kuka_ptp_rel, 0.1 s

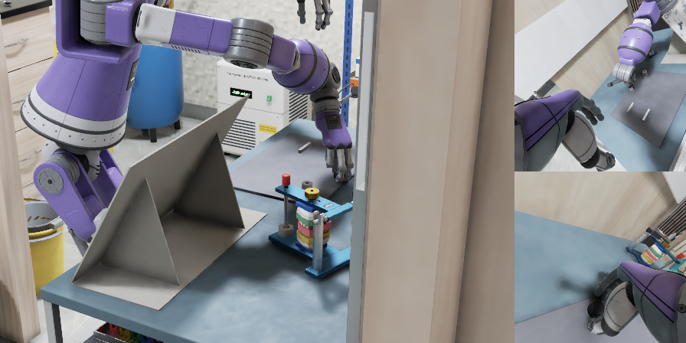R joints 106 6 -118 70 69 -89 140, 552 -79 23, 0 0 -100, 36 -93 0, 39, tips 15 20 124, 24 74 126, 6 74 126, -10 40 66. L joints 98 76 -56 113 100 -73 -8, 448 264 293, 0 0 -100, -70 71 0, 58, tips 14 -10 124, 23 -83 126, 6 -83 125, -10 -40 66. Torso joints 468. Base. Camera 647 -1857 798, -15 90 -40, 99 16 0

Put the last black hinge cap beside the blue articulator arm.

R: GRIP(30.3)
R: SET_thumb({thumb_x 0.0, thumb_y 2.0, thumb_z 0.0})
R: SET_index({index_x 0.0, index_y -2.0, index_z 0.0})
R: SET_middle({middle_x 0.0, middle_y -2.0, middle_z 0.0})
L: GRIP(58.5)
